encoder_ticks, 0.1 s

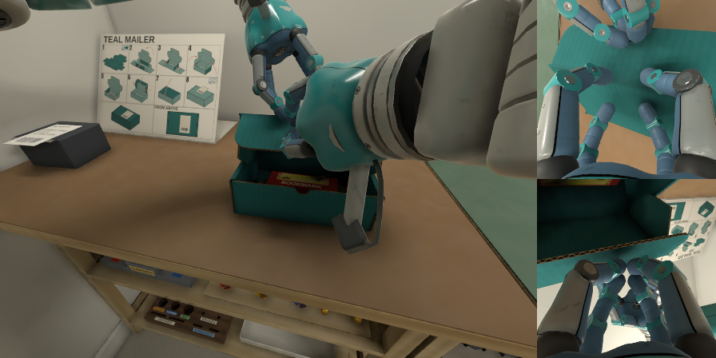R joints 58 25 -75 129 -2 -86 44, 401 32 169, 79 45 -42, 4 64 76, 8, tips 0 -10 123, 10 0 123, 0 11 123, -11 0 123. L joints 72 31 -55 76 105 -89 17, 463 44 176, -32 -44 -84, -78 62 -3, 40, tips 0 27 123, 27 0 123, 0 -26 123, -28 0 124. Torso joints 496. Base. Head 13 34. Camera 163 19 257, 81 18 -56, 22 -98 0
2703,2332,1191,3520,2027,1070,2544,8,0,-10,123,10,0,123,0,11,123,-11,0,123,2873,2405,1423,2916,3247,1040,2247,40,0,27,123,27,0,123,0,-26,123,-28,0,124,496,0,0,2048,2191,2439

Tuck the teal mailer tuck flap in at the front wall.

2690,2336,1180,3502,2010,1095,2548,0,0,-5,123,5,0,123,0,8,123,-6,0,123,2871,2406,1423,2918,3247,1041,2248,40,0,27,123,27,0,123,0,-26,123,-30,0,124,496,0,0,2048,2192,2438
